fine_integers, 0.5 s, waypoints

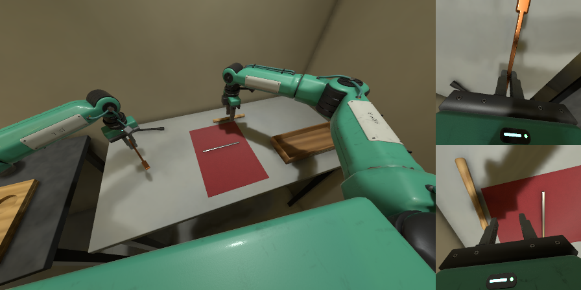R 701 -212 107, -2 1 -100, -100 -6 2, 44. L 603 251 105, 0 1 -100, -47 88 1, 7. Base. Head -13 50. Camera 132 -17 585, 62 -14 -77, -22 -98 0
70057,-21152,10709,22871,-21437,-295,4389,60290,25097,10452,-7671,30415,103,719,0,0,0,-2240,8714

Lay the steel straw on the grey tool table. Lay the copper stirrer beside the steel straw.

78795,-26484,6503,22684,-21707,-229,4389,58605,11566,11059,-14494,27834,45,448,-6,33,-2,-2243,8712
